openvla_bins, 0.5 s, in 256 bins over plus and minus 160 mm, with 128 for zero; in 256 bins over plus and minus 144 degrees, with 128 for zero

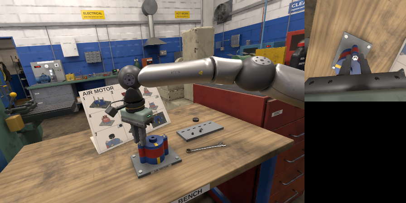R -43 140 497, 10 95 30, -78 -11 62, 21. Base. Camera 377, -11 -95 -29

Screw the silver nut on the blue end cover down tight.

128 128 128 122 75 111 49 128 128 128
